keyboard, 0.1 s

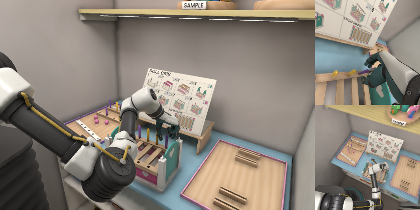R 53 453 711, 1 100 1, 89 -1 46, 36, tips 15 21 124, 24 73 125, 6 73 126, -10 40 66, -22 39 59. Base. Camera 601, 1 40 92, 100 -3 0

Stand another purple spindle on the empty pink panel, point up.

> r2
